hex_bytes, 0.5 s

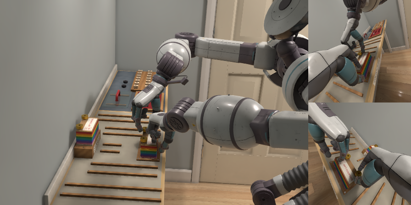R -7 599 1352, 1 100 -4, -85 -1 -53, 14, tips 24 34 153, 23 81 155, 9 55 87. L 40 613 1238, -12 96 26, 52 28 -81, 17, tips 22 -32 153, 23 -84 154, 9 -54 93. Base. Camera 681, 2 35 94, 100 -4 0

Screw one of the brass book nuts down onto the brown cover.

800800800800800800FFF75F8B47FF8AA74A7F1800800800800800800800800800DC3800800800800800800800800800800800800
